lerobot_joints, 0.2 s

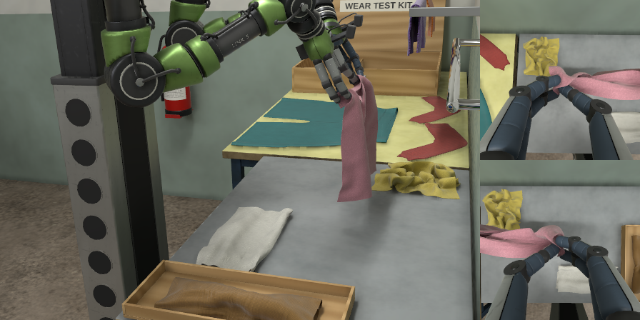R joints -38 -5 122 20 -77 117, 424 51 1100, 41 -1 -91, 7 -100 4, 0, tips 0 -9 144, 12 2 145, -12 5 144. L joints 18 -17 131 46 -100 69, 427 232 1100, 49 0 -87, -8 -100 -5, 0, tips 0 6 145, 12 -7 147, -12 -7 146. Torso joints 824. Base. Camera 628 -1185 1405, -32 89 -34, 95 32 -5
{"right_j1.pos": -38.4, "right_j2.pos": -5.4, "right_j3.pos": 121.7, "right_j4.pos": 19.7, "right_j5.pos": -76.9, "right_j6.pos": 117.3, "right_grip.pos": 0, "right_thumb_x.pos": 0.0, "right_thumb_y.pos": -9.2, "right_thumb_z.pos": 143.7, "right_index_x.pos": 11.5, "right_index_y.pos": 2.2, "right_index_z.pos": 145.3, "right_middle_x.pos": -11.5, "right_middle_y.pos": 5.1, "right_middle_z.pos": 144.2, "left_j1.pos": 18.5, "left_j2.pos": -17.4, "left_j3.pos": 130.6, "left_j4.pos": 46.1, "left_j5.pos": -100.1, "left_j6.pos": 69.2, "left_grip.pos": 0, "left_thumb_x.pos": 0.0, "left_thumb_y.pos": 6.2, "left_thumb_z.pos": 145.0, "left_index_x.pos": 11.5, "left_index_y.pos": -6.8, "left_index_z.pos": 146.8, "left_middle_x.pos": -11.5, "left_middle_y.pos": -7.3, "left_middle_z.pos": 146.3, "t1.pos": 824.3, "forward.pos": 0.0, "left.pos": 0.0, "turn_left.pos": 0.0}

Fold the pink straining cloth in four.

{"right_j1.pos": -38.4, "right_j2.pos": -5.4, "right_j3.pos": 121.6, "right_j4.pos": 19.7, "right_j5.pos": -76.9, "right_j6.pos": 117.2, "right_grip.pos": 0, "right_thumb_x.pos": 0.0, "right_thumb_y.pos": 9.4, "right_thumb_z.pos": 134.2, "right_index_x.pos": 11.5, "right_index_y.pos": -11.9, "right_index_z.pos": 138.2, "right_middle_x.pos": -11.5, "right_middle_y.pos": -6.1, "right_middle_z.pos": 138.5, "left_j1.pos": 18.5, "left_j2.pos": -17.4, "left_j3.pos": 130.6, "left_j4.pos": 46.1, "left_j5.pos": -100.1, "left_j6.pos": 69.2, "left_grip.pos": 0, "left_thumb_x.pos": 0.0, "left_thumb_y.pos": -16.2, "left_thumb_z.pos": 132.5, "left_index_x.pos": 11.5, "left_index_y.pos": 11.1, "left_index_z.pos": 138.2, "left_middle_x.pos": -11.5, "left_middle_y.pos": 9.7, "left_middle_z.pos": 138.2, "t1.pos": 824.3, "forward.pos": 0.2, "left.pos": 0.0, "turn_left.pos": 0.0}
